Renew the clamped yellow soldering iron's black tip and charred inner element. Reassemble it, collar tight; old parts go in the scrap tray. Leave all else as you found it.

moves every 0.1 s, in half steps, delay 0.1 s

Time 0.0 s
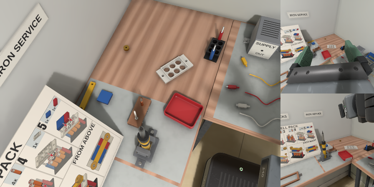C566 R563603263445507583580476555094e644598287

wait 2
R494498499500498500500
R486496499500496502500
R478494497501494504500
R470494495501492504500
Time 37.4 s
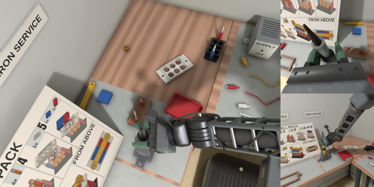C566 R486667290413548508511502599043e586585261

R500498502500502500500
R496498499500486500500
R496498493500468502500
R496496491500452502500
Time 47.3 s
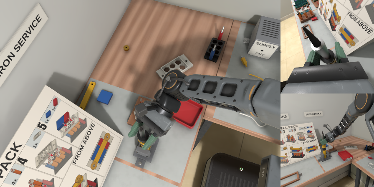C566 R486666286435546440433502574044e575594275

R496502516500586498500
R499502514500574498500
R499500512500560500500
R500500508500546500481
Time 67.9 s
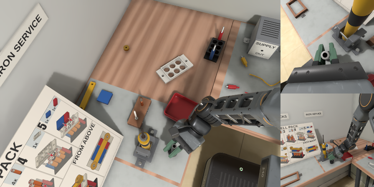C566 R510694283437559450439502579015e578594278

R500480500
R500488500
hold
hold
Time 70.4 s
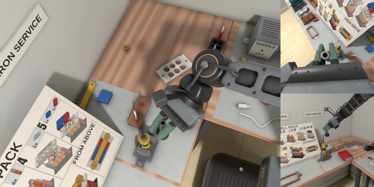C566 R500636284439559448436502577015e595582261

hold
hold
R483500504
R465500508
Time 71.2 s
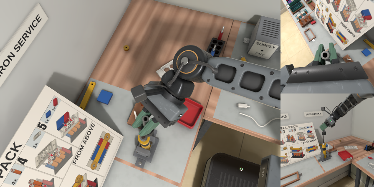C566 R489636287439559447436502577015e588585265

R487514503
R496518501
R500518500
R500516500
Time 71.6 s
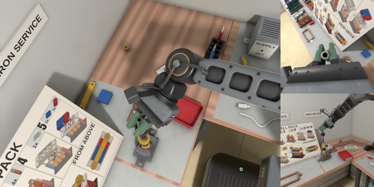C566 R487639287439559448436502577015e585586267

R500516500
R500516500
R500516500
R500514500
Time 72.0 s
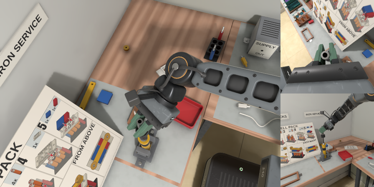C566 R487643287439559448436502577015e584587267

hold
R502502500
hold
hold
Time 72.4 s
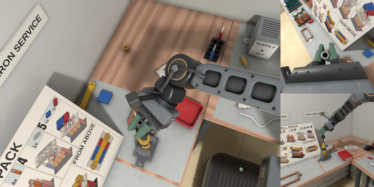C566 R487644287439559448436502577015e584587268

hold
hold
hold
R500490500
R500482500
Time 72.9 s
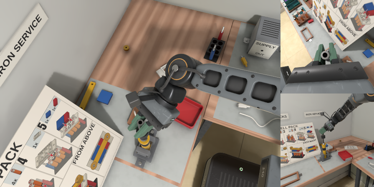C566 R487644287439559448436502577015e584587268

R500478500
R500480500
R500480500
R500478500
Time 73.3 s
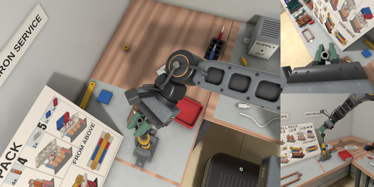C566 R487640287439559448436502577015e585586267

R500474500
R500472500
R500466500
R500460500
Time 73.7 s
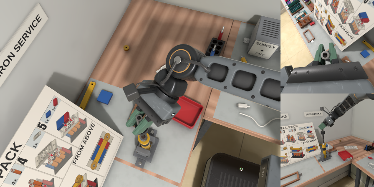C566 R487635287439559448436502577015e586586266

R500460498
R500466500
R500480500
hold
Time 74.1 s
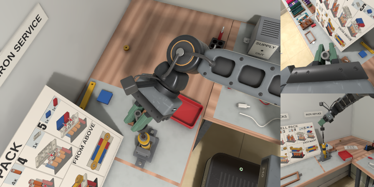C566 R487627287439559448436502577015e587585266

hold
hold
R520498501
R539498501
R549508499
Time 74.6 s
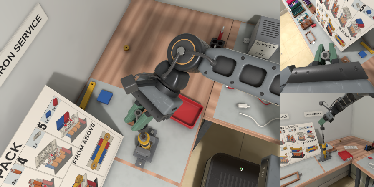C566 R488627287439559447436502577015e588585265

R545528494
R539558491
R535582492500502498500
R528598492
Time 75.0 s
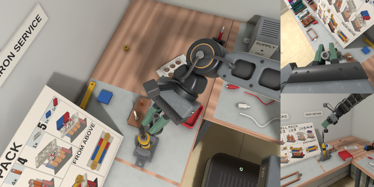C566 R498632286438559448436502577015e594582262

R527604492
R524608493500502500500
R522606495
R519606496
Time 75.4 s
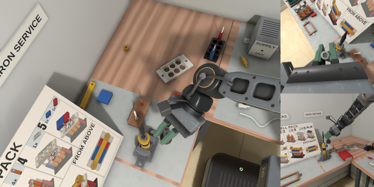C566 R503654284438559449438502578015e593583264

R517606496
R517608496500502500500
R515606495
R513600497
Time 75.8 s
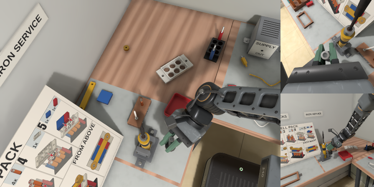C566 R507676283437559449438502579015e586587270

R511588496
R506564499
R504542499
R502526500
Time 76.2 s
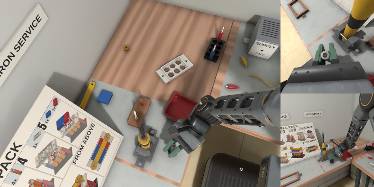C566 R510694282437559449439502579015e577594278

R500520500
R500510502500502500500
R500504500
hold
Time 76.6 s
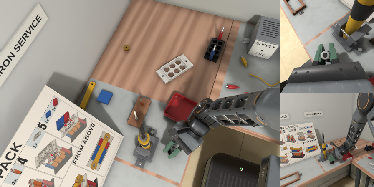C566 R510699283437559450439502579015e575596280

hold
R500500500
hold
hold
hold
R500500500500500500519
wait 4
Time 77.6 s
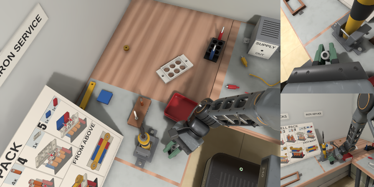C566 R510699283437559450439502579017e575596280

hold
hold
hold
R502494500
R505478503
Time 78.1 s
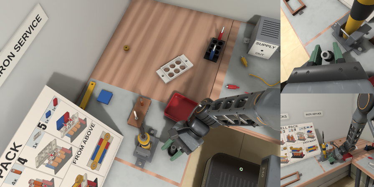C566 R510699283437559450439502579034e575596280

R507458506498504501500
R503432507497514505500
R499412506494522509500
R491402504493528511500
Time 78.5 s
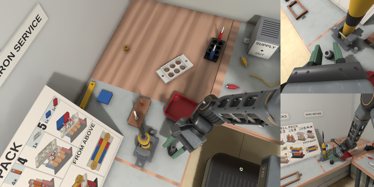C566 R511690284434558452443502582034e580591276

R484404507493530513500
R476408507492530515500
R469414509492532515500
R460420511494532515500
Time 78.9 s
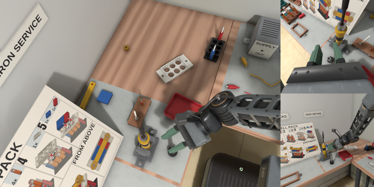C566 R508671285420550465461502592034e592584265

R454428514497532514500
R447434516497532514500
R443444516497528514500
R444466512499522512500
